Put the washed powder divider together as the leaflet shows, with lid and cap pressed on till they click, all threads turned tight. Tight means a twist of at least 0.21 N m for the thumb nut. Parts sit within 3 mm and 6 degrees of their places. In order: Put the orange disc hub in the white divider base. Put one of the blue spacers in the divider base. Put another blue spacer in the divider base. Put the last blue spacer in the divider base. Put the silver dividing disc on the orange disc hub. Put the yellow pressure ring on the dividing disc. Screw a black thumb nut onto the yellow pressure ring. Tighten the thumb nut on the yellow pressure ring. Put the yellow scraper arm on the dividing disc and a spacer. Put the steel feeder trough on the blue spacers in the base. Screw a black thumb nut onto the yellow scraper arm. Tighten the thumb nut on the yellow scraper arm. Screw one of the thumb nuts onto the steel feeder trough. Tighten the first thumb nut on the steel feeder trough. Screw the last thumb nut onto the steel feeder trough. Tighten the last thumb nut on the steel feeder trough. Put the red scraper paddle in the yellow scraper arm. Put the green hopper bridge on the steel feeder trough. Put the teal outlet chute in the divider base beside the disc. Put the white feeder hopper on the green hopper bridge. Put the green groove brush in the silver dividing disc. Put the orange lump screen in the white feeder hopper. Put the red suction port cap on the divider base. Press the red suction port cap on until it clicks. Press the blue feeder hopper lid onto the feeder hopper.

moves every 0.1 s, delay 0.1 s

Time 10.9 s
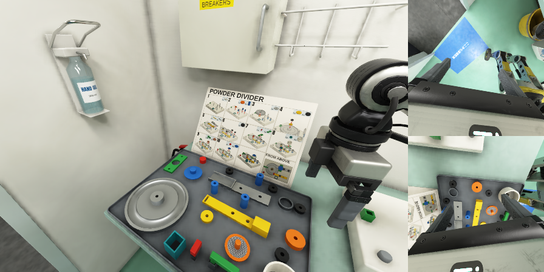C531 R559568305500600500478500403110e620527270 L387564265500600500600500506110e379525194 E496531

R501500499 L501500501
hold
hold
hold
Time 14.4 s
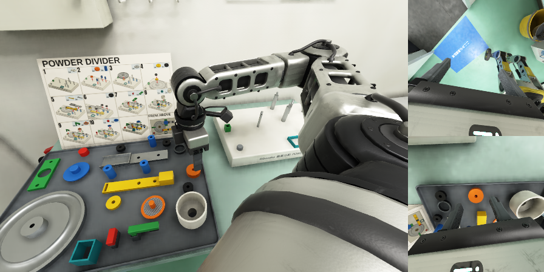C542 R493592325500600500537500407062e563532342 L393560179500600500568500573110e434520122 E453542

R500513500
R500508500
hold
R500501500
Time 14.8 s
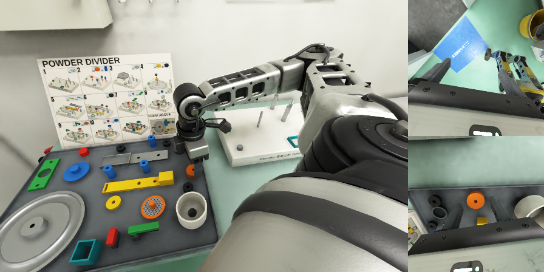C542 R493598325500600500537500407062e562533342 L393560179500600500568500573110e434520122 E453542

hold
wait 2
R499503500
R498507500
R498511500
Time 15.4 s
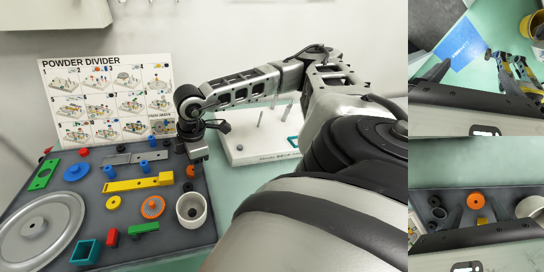C542 R493600325500600500537500407062e562534342 L393560179500600500568500573110e434520122 E453542

R499513500
R501510500
R500506501
R500503501
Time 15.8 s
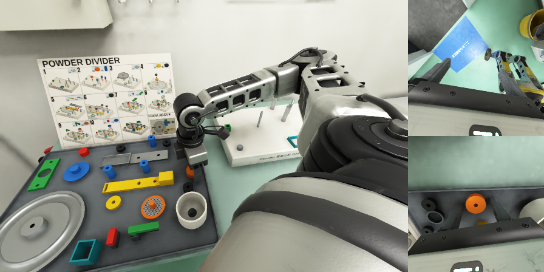C542 R492604325500600500537500407062e561535343 L393560179500600500568500573110e434520122 E453542

hold
R500500499
R500500499500500500468
hold
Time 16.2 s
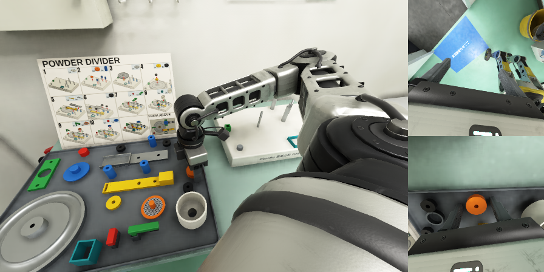C542 R492605325500600500537500407062e561535343 L393560179500600500568500573110e434520122 E453542

hold
hold
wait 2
R502491501
R505482504
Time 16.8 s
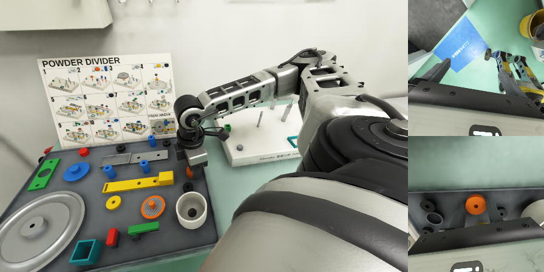C542 R493604325500600500537500407042e562535342 L393560179500600500568500573110e434520122 E453542

R512478509
R521478516
R531477522
R537476527
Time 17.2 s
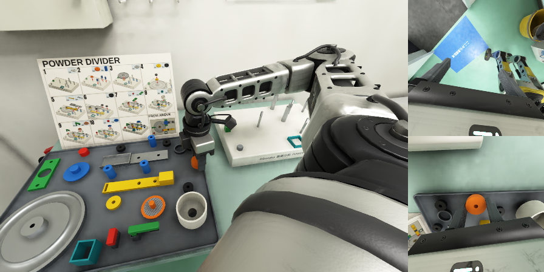C542 R499595330500600500537500407042e574532337 L393560179500600500568500573110e434520122 E453542

R540477529
R541478529500500499500
R541478530
R541478530e523505476
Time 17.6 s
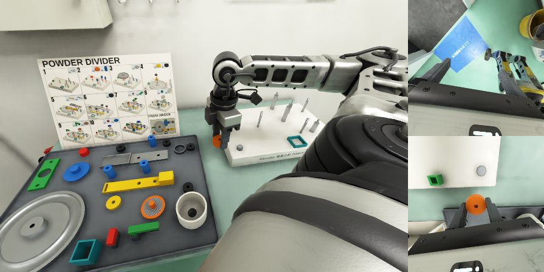C542 R517584343500600500537500407042e589533325 L393560179500600500568500573110e434520122 E453542

R541479530e518507479
R541480530
R540480530
R539482528
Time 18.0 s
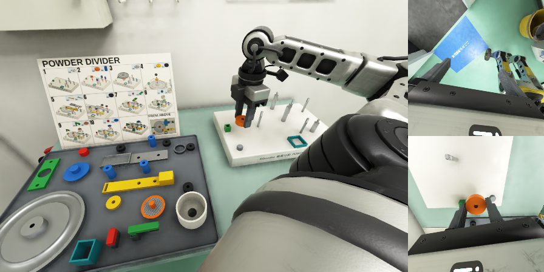C542 R535575356500600500537500407042e595535318 L393560179500600500568500573110e434520122 E453542

R533486523
R525492519
R517500514
R512507509
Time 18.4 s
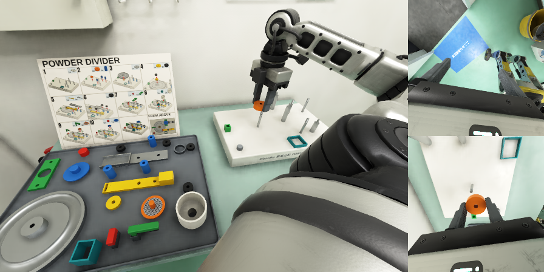C542 R549570365500600500537500407042e597535316 L393560179500600500568500573110e434520122 E453542

R507509504
R502508502e501504498
hold
hold
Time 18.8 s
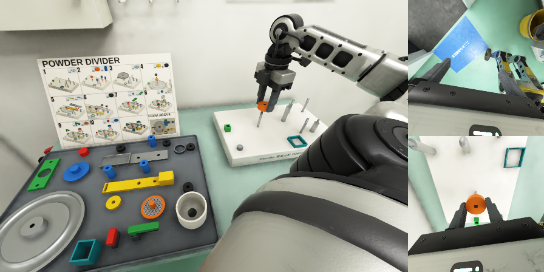C542 R551573367500600500537500407042e597536315 L393560179500600500568500573110e434520122 E453542

hold
R500500500
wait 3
R500501500
R499502500
R499503500
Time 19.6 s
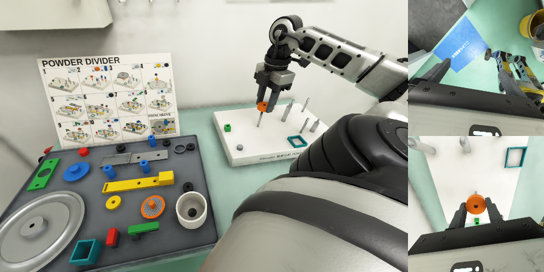C542 R551574367500600500537500407042e597535315 L393560179500600500568500573110e434520122 E453542

R499503500
R499504500
R499505500
R500505500
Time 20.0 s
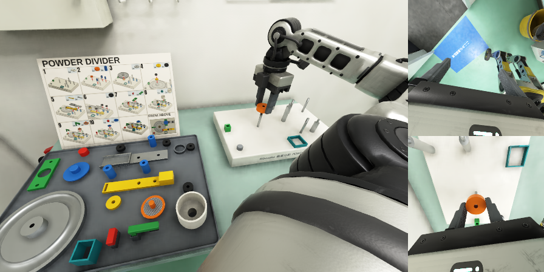C542 R551575367500600500537500407042e597535315 L393560179500600500568500573110e434520122 E453542

R500505500
R500505500
R500505500
R500505500
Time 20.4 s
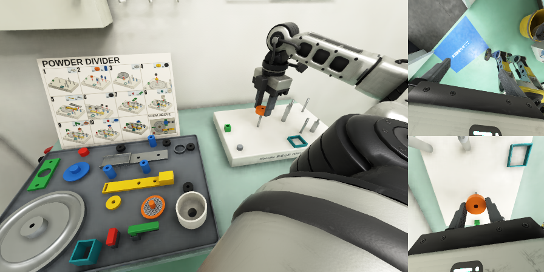C542 R550577367500600500537500407042e598535314 L393560179500600500568500573110e434520122 E453542

R500506500
R500506500
R501505500
R501505500
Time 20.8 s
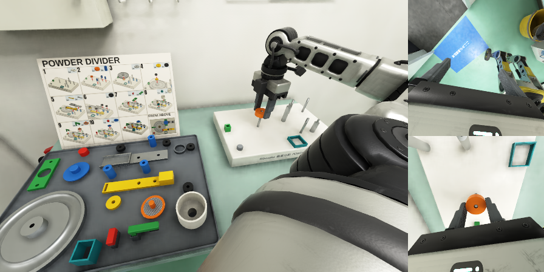C542 R550580367500600500537500407042e598535314 L393560179500600500568500573110e434520122 E453542

R500505500
R500505500
R500505500
R500506500
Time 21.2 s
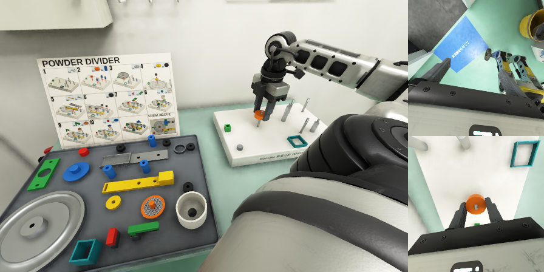C542 R551582367500600500537500407042e598535314 L393560179500600500568500573110e434520122 E453542

R500506500
R500505500
R500505500
R500505500
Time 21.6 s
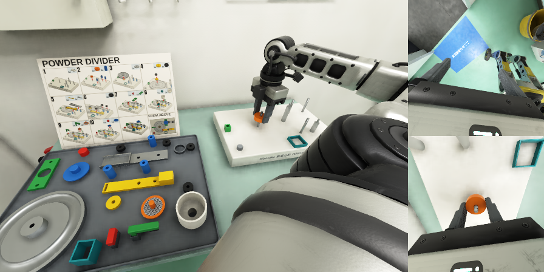C542 R551585367500600500537500407042e598535314 L393560179500600500568500573110e434520122 E453542

R500505500
R500505500
R500505500
R500506500
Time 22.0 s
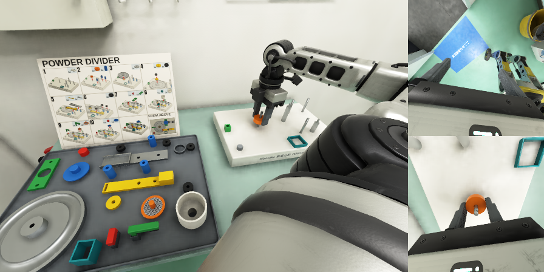C542 R551587367500600500537500407042e598535314 L393560179500600500568500573110e434520122 E453542

R500506500
R500505500
R500505500
R500505500
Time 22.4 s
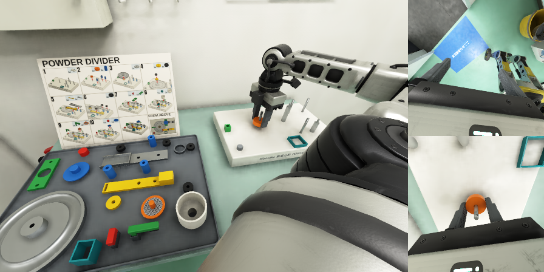C542 R551590367500600500537500407042e598535313 L393560179500600500568500573110e434520122 E453542

R500505500
R500505500
R500506500
R500505500
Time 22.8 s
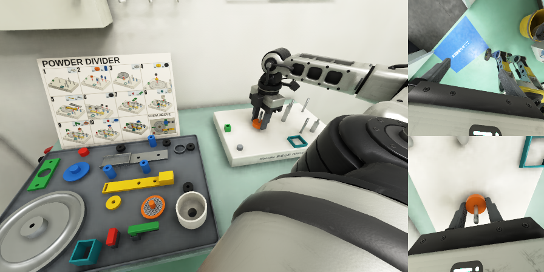C542 R551592367500600500537500407042e598535314 L393560179500600500568500573110e434520122 E453542

R500503500
hold
R500501500
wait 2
R500501500500500500511
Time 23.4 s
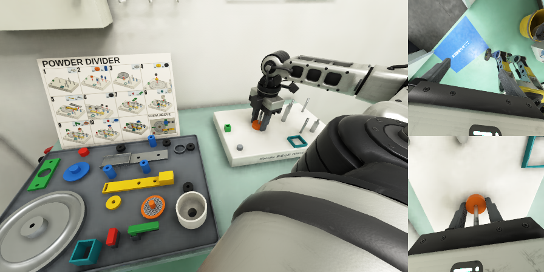C542 R551593367500600500537500407042e598535314 L393560179500600500568500573110e434520122 E453542

hold
hold
hold
R500495500
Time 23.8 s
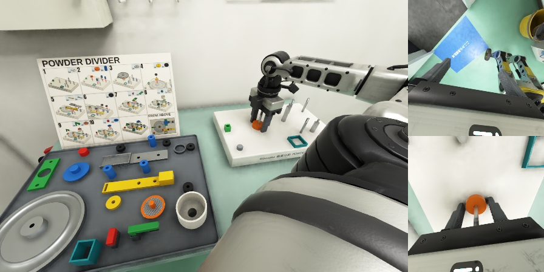C542 R551593367500600500537500407053e598535313 L393560179500600500568500573110e434520122 E453542

R500486499e500504499
R496479498500500500489
R491478496
R482482492
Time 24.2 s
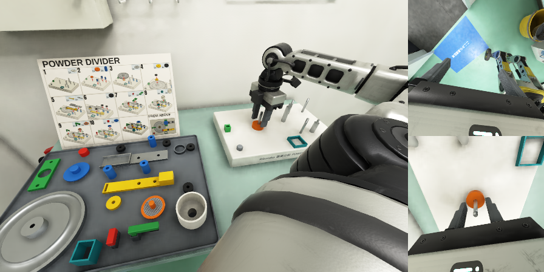C542 R549586366500600500537500407042e598536314 L393560179500600500568500573110e434520122 E453542

R470487487
R460491483
R453493480
R450496478
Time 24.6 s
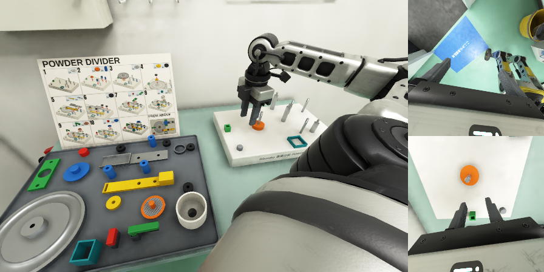C542 R532581359500600500537500407042e593534321 L393560179500600500568500573110e434520122 E453542

R449498478
R449501478
R449503478
R449503478
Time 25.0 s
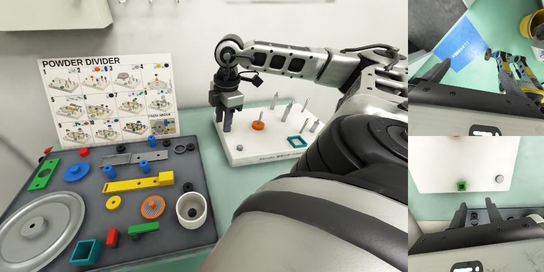C542 R510581350501600500537500407042e580531333 L393560179500600500568500573110e434520122 E453542

R449503478e458493524
R450503478e455492522
R450503479e452493519
R450504478
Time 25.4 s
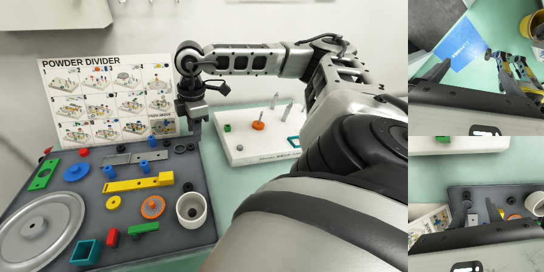C542 R488583340501600500537500407042e559528343 L393560179500600500568500573110e434520122 E453542

R449503478
R451503479
R453504480
R459505482
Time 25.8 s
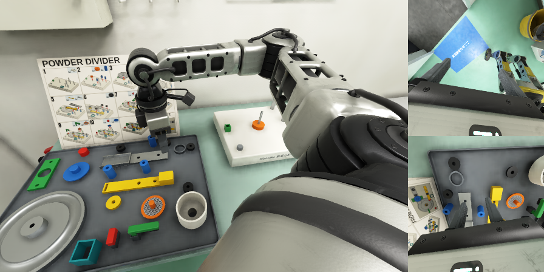C542 R466584331501600500536500407042e536527347 L393560179500600500568500573110e434520122 E453542

R469506486
R480510491
R489516496e490502499
R495517499e494502499
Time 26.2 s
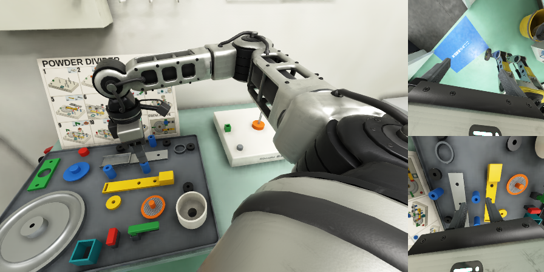C542 R456589326500600500537500407042e525529346 L393560179500600500568500573110e434520122 E453542

R499512500e498506500
R500506500e499505500
R501503500
hold
